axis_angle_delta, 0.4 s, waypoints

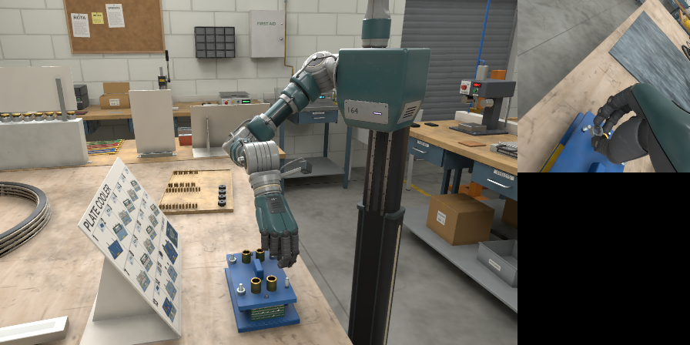R 525 84 122, 1 0 -100, 45 89 0, 11, tips 14 33 124, 24 61 125, 6 57 125, -10 41 61, -21 41 55. Base. Camera 1042 529 545, -67 -67 -32, -71 71 0

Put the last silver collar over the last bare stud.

position: 0.6 1.3 -1.3; rotation: 0.39 -0.04 0.92 1.3; gripper: 0.0; thumb: 0.1 0.5 -0.2; index: -0.1 -0.4 -0.1; middle: 0.0 -0.1 0.0; ring: 0.0 0.0 0.0; little: 0.0 0.0 0.0
base: 0.0 0.0 0.0
